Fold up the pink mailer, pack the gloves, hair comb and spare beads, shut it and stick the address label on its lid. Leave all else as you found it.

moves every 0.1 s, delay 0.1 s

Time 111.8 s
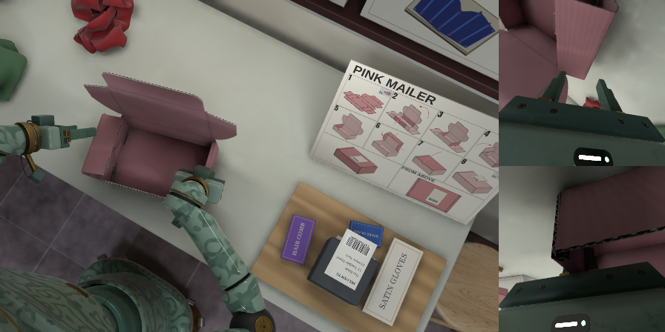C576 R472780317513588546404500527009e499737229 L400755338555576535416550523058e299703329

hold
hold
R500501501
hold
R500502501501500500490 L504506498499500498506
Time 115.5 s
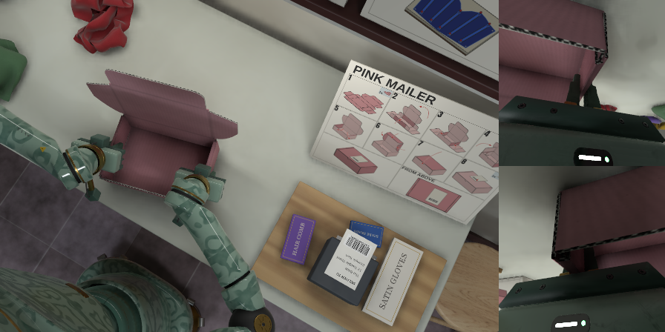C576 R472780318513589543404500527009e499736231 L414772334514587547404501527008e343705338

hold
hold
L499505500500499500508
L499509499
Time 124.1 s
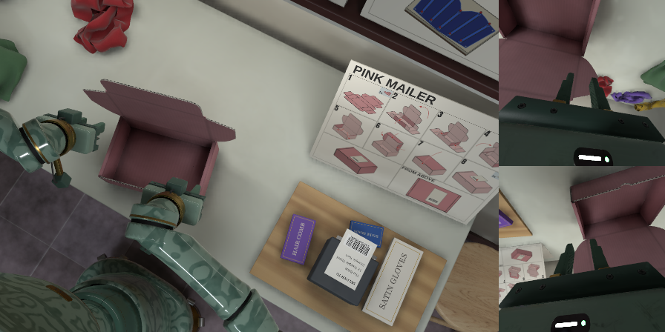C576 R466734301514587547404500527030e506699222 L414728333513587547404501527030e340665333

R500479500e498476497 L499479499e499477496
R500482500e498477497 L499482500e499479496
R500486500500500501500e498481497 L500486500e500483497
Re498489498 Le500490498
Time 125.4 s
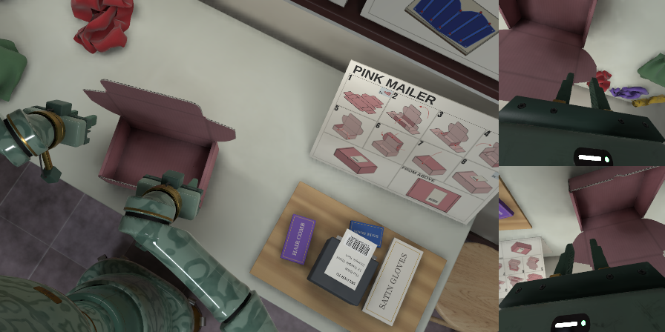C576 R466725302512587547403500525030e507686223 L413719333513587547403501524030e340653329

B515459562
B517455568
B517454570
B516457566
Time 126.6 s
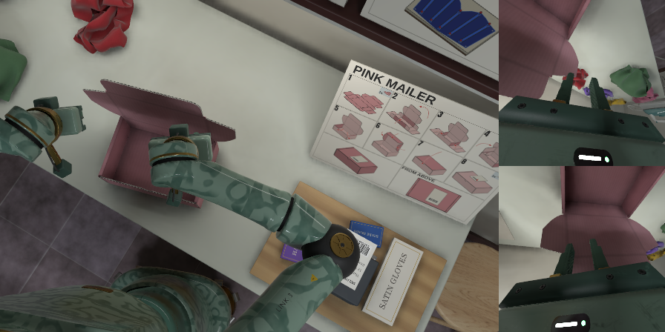C576 R466725325495587548400500490030e531686264 L405719335495587548401501490030e338652307

hold
hold
hold
hold
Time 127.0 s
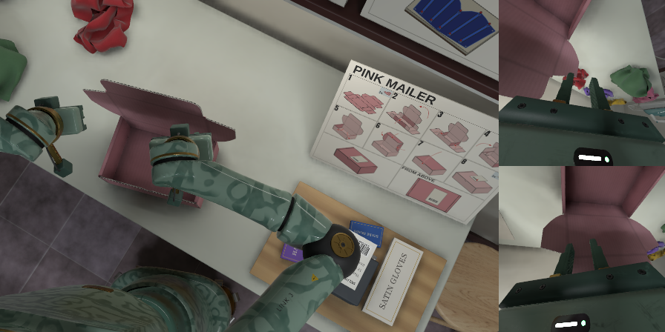C576 R466725325495587548400500490030e531686264 L406719336495587548401501490030e338652307

hold
R520504490498503500540 L496501499500508501500
R540509480495505501540 L491503498499515501500
R550512474494506501540 L489504497499519501500
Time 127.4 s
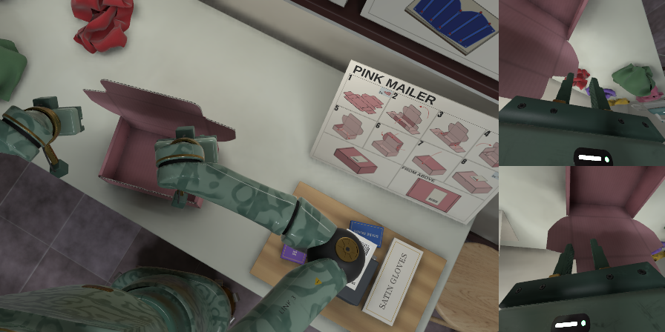C576 R471726322496588547400499493048e533686262 L405720336498587548400500497030e336653306

R550512475494506501532 L489504498499519502500
R549512476494506501500 L488505499499519502500
R549512476494506501500 L489505499498519502500
R550512476494507501500 L489504498498519501500
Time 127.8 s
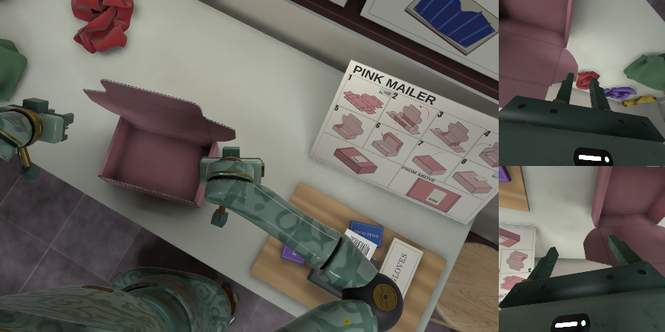C576 R492731312498592539400497501095e546683245 L400722335510588546403498524030e325657302

R550512475494507501500 L489504498499519501500
R550511475494506501500 L489504498499519501500
R549511475494506501500 L489505498498519502500
R549512476494507501500 L489505498498519502500
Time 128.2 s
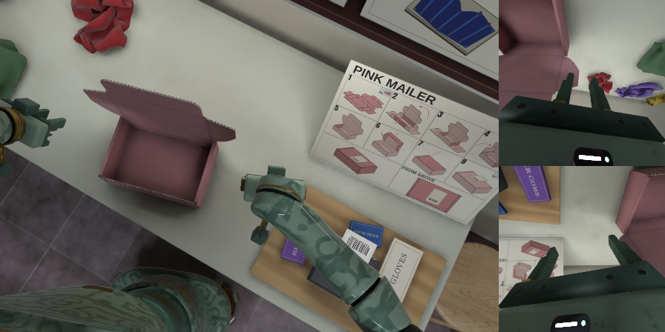C576 R513736301500595532401496511095e553677228 L396723334520589540413497550030e316661297

R549512476494507501500 L489504499499519502500
R550512476494506501500 L489504498499519501500
R550512476494506501500 L489505498499519501500
R550512475494506501500 L489505498498519502500
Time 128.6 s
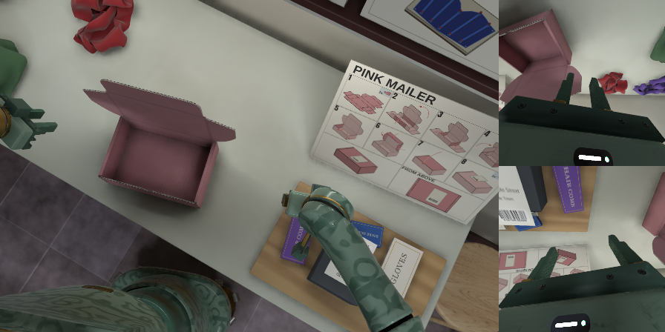C576 R533741291501597524402496520095e556670214 L391725334528590532430496572030e309662292

R549512475494506500500 L489504498498519502500
R549512476494507500500 L489504498499519501500
R549512476494507501500 L489505498499519501500
R549511475494506501500 L490504498498519502500
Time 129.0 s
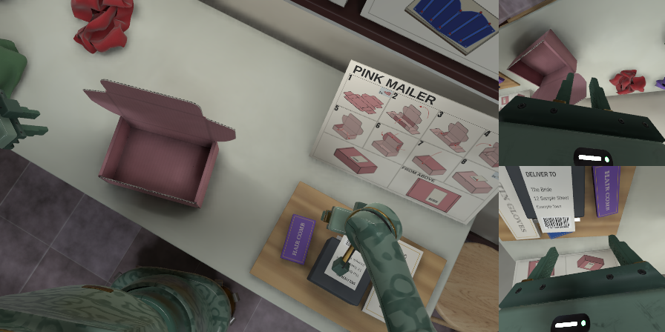C576 R554746281501599515405497530095e556665207 L387727333534591522453496588030e305664288

R549512475494506501500 L489504498498519502500
R550512476494506500500 L489504498499519501500
R550512476494506500500 L489505498499519501500
R549511475494506500500 L489504498499519502500
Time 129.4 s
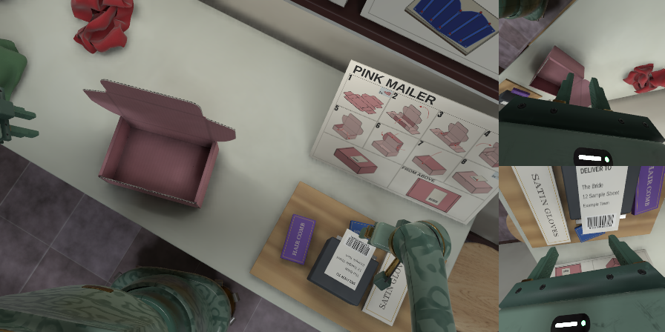C576 R575751271500600507408498538095e556664205 L382729333537592511478497598030e303665287

R545511477494506501500 L489504499499519502500e502499502
R529507486496504500500 L490504498498519501500
L490504499498519501500
L489504498499519502500
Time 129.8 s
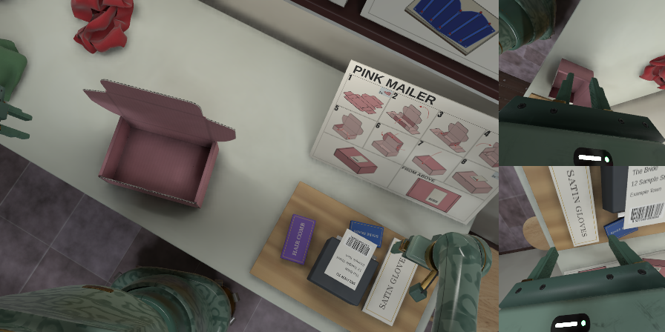C576 R590755263499600500410499544095e556667208 L378731332536593499506499600030e303665287

R499499500 L489504498499518502500
L494502498499512501500
L498501500
hold
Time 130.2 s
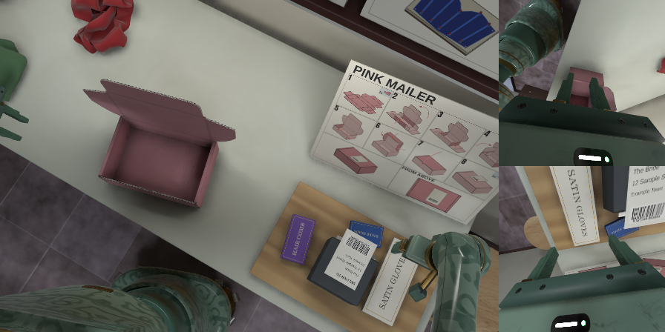C576 R590754263500600500410500544095e556667208 L375732332533594491526500596030e304666288

hold
R497519495
R495538492
R495549493
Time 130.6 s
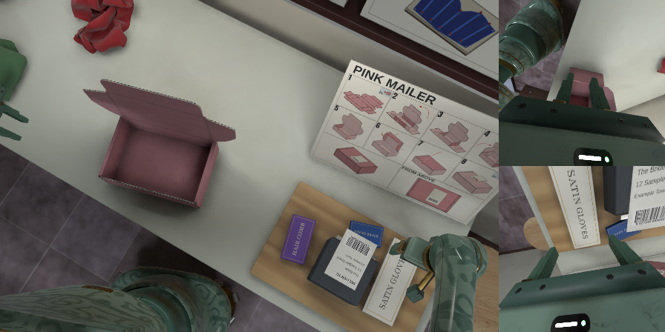C576 R589760262500600500410500544095e556668208 L374732332533594491526500596030e304666288

R498547498
R499539499e496521517
R500526500
R500512500
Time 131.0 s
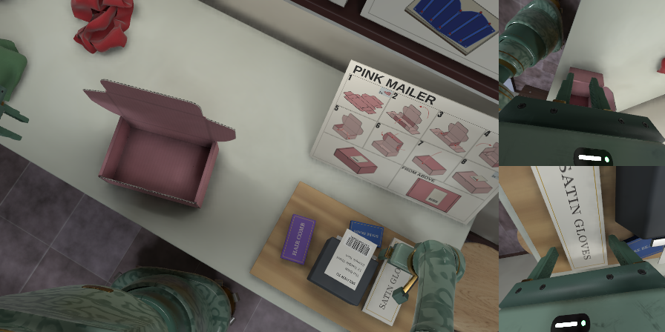C576 R588777260500600500410500544095e555678214 L375732332533594491526500597030e304666288

hold
R499503499
R499503499500500501471
hold
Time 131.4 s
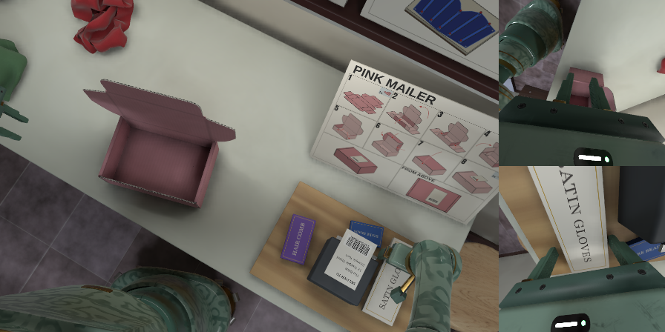C576 R588779261501600500410501544095e554679216 L374732332533594491526500597030e304666288

hold
hold
hold
hold
R499503500500500501490
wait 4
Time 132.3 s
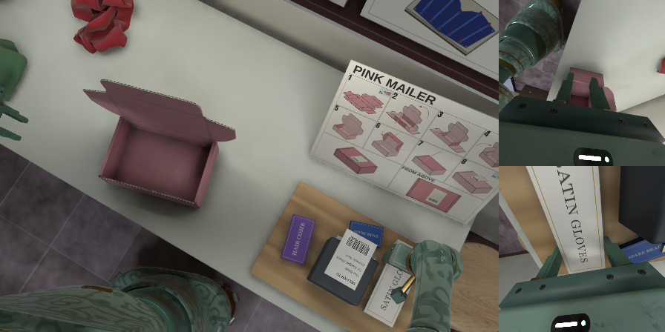C576 R589779260501600499410501544073e554679216 L374732332533594491526500597030e304666288

R499493500
R499481500
R500463499
R498452502 L499499499
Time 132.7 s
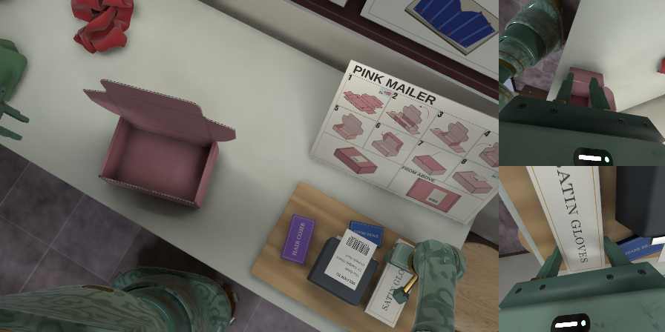C576 R588774261500600500410500544073e555677214 L375732332533594491526500597030e304666288

R492451515500494501500
R484457529500487501500
R474464535500484500500
R465470533500484500500
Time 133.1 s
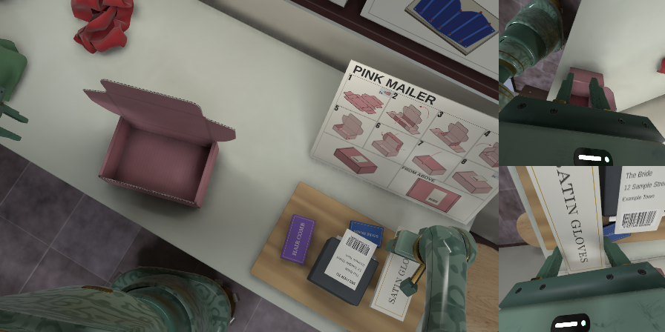C576 R584755268500600500406500534073e556669210 L375732332533594491526500597030e304666288

R457475528500484500500
R452480525500483500500
R449485522500483500500
R447489520500484501500
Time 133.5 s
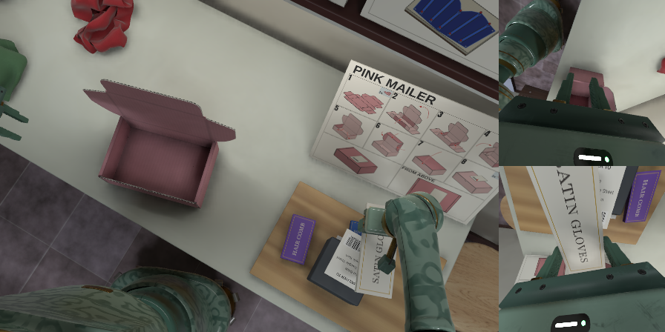C576 R566746280501600500401501510073e556668212 L375732332533594491526500597030e304666288

R445492517500484501500
R444494515500484501500
R444496514500484500500
R444498513499484500500
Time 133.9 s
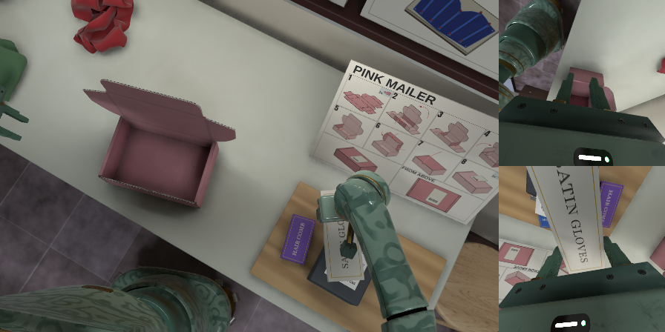C576 R543743287500600500401500487073e556671217 L375732332533594491526500597030e304666288

R444500512499483500500
R444501512500483500500e492513530
R443502512500484501500
R443503511500484501500
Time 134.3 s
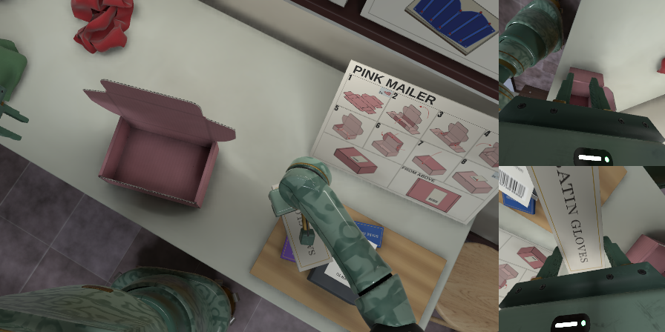C576 R520743293501600500407500464073e553677228 L375732332533594491526500597030e304666288

R444504511500484500500
R444504511500484500500
R444505511500484500500
R444506511500484500500
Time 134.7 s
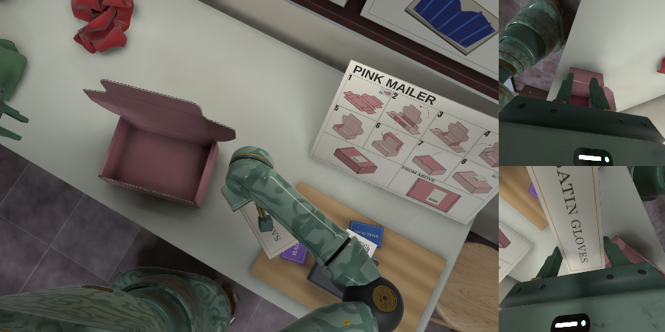C576 R496745298500600499418500443073e546684244 L375732332533594491526500597030e304666288

R444506512501484500500
R445507513501484501500
R445507514500483501500
R445508515500484500500
